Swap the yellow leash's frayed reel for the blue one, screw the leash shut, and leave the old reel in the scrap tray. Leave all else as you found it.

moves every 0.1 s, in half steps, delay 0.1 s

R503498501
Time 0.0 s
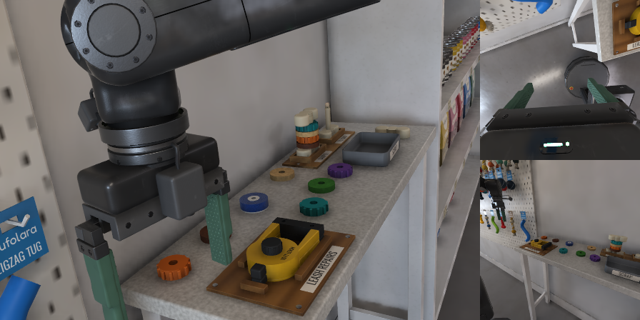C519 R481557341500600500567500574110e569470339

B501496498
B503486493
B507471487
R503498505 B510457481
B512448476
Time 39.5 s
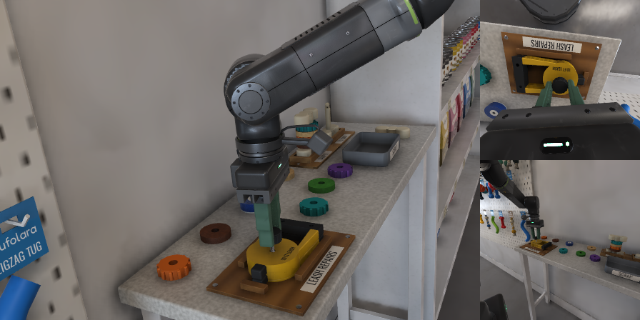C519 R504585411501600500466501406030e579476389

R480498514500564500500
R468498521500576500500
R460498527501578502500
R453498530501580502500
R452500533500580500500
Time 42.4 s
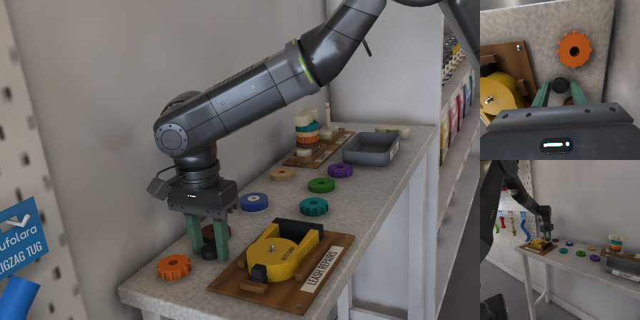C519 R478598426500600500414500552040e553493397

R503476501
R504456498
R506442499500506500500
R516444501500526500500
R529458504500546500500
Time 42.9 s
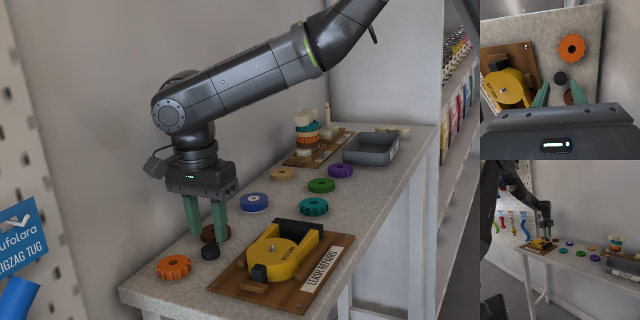C519 R479589426500600500416500555040e557490397

R549476504500564500500
R566490507500574500500
R576496509500578500500
R581498509500580500500
R582498508500580500500
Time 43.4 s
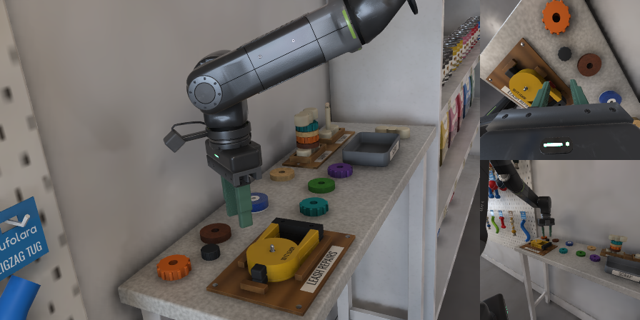C519 R494584428500600500465500594040e568482397

R581498509500580500500
R573498508500580500500
R566500507499576498500
R547508505499562498500
R529518504500544500500
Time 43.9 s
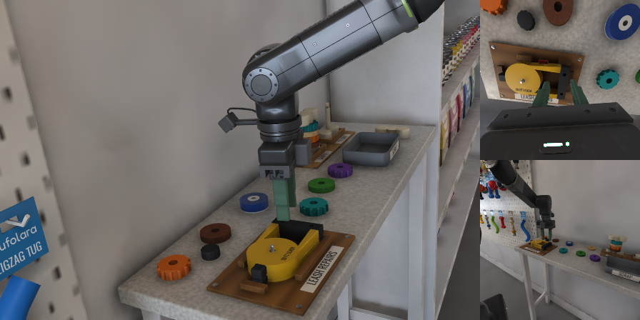C519 R513585431500600500535500594040e582476396

R514530502500524500500
R506538499
R500532500500502500500
R502520499
hold
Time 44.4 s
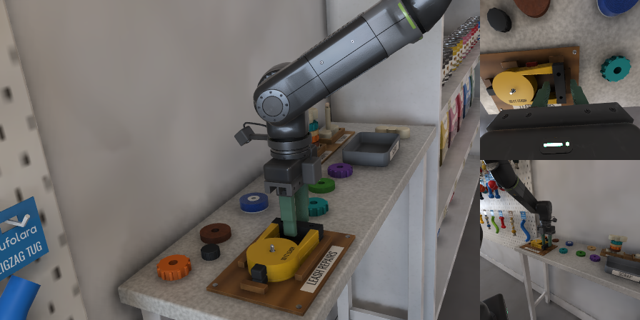C519 R515593431500600500549500587040e580476397

hold
hold
R500498500500500500460
hold
hold
hold
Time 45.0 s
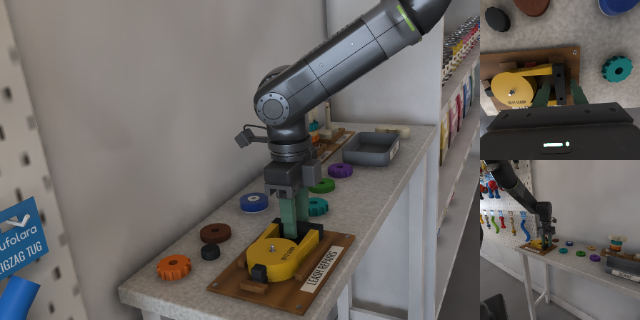C519 R515593431500600500549500587040e579477397

hold
hold
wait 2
R503492501
R503482501
R503468501
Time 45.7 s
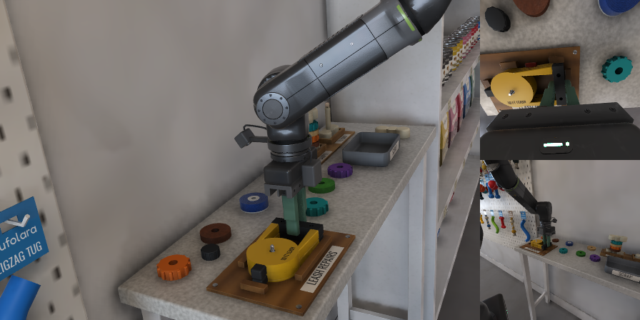C519 R515593431500600500549500587019e580477397

R502456499
R507458505
R518470518500498500500
R537486538500496500500
R557494561500492500500
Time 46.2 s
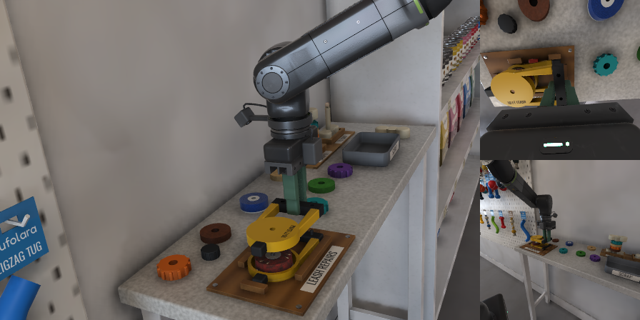C519 R517584433500600500549500587019e585474397

R572498576500490500500
R577498582500486500500
R580498583500484500500
R579498586500484500500
R577500582502488499500
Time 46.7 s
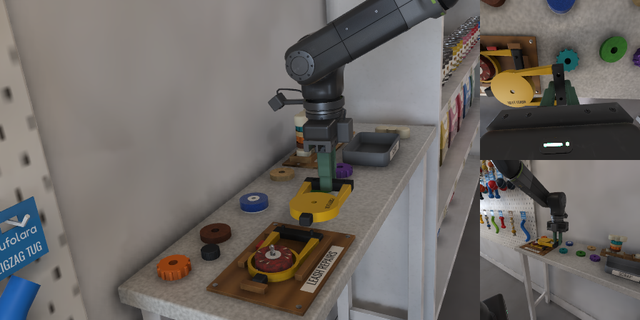C519 R534583452500600499539501592019e592473402

R572504576502490499500
R556512559502492499500
R534528537
R514532515
R504526504
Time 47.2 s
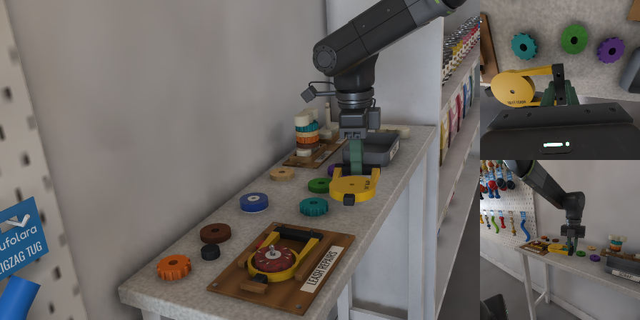C519 R550586470500600500531500595019e595474410

R502514499
hold
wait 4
R501498497
hold
hold
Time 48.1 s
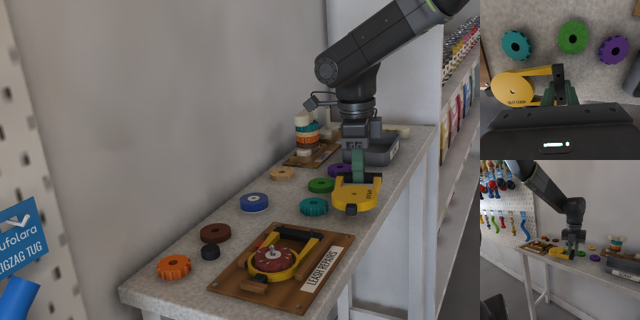C519 R550590470501600500532500595019e593474411

hold
R499506498
R499514498
R500526500
R502532499499500503500
R502528499
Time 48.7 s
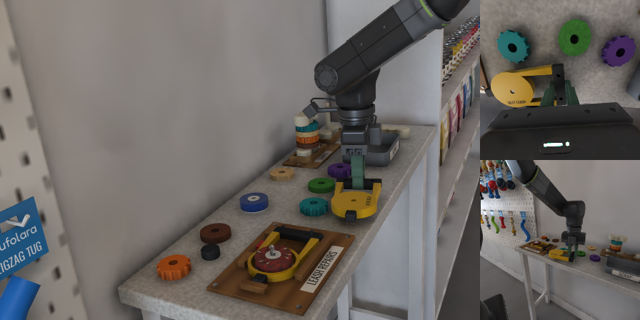C519 R550595470501600500531500595019e591475413

R502516499
R502508499
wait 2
R502500499500500500540
R502500499500500500540
R499500498500500500540
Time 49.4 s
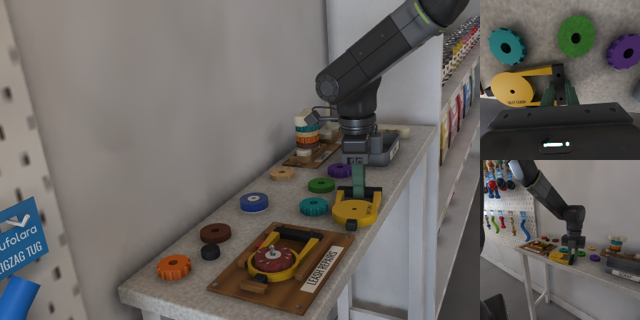C519 R550598470500600500532500595019e589476415

R499500498500500500540
R502498499501500502537
R502498499
hold
hold
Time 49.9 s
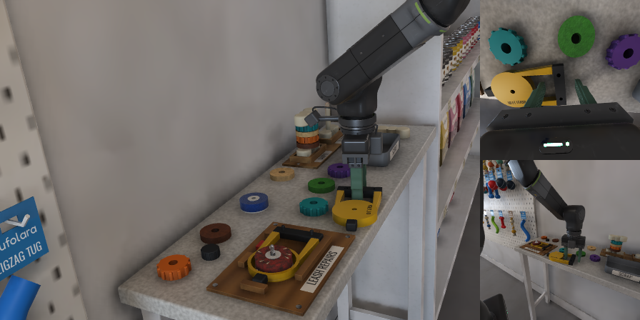C519 R550598470500600500532500595065e590476415

hold
hold
R502492499
R502482499
R499464498
R497444495
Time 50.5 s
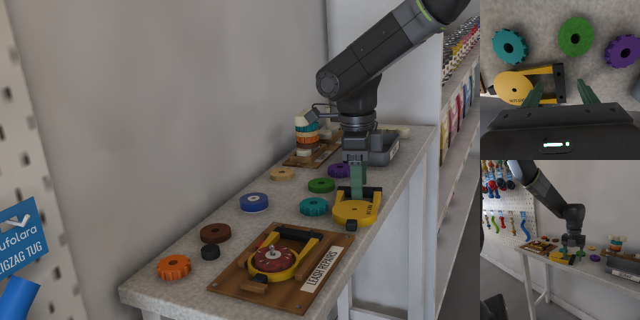C519 R550596470500600500532500595069e590476414

R485436479
R466448454
R448468432
R436486418
R431498412
